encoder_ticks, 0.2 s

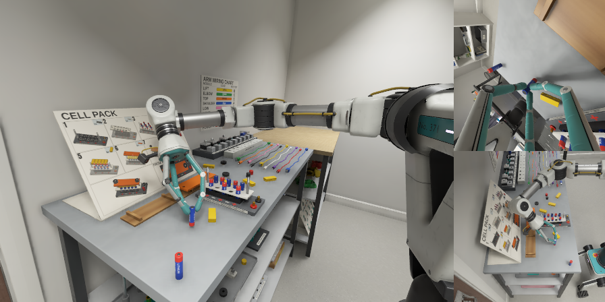R joints 92 26 -92 67 -54 97 -47, 516 6 46, -55 34 -76, -13 -94 -32, 10, tips 0 -14 199, 7 4 198, -11 7 199. Torso joints 259. Base. Camera 278 393 325, 35 -90 -27, -93 -37 5
3096,2342,1002,2811,1431,3146,1518,10,0,-14,199,7,4,198,-11,7,199,259,0,0,2048

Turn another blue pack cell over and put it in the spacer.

3082,2339,1002,2794,1439,3152,1503,0,0,-11,199,7,4,198,-8,2,197,259,0,0,2048
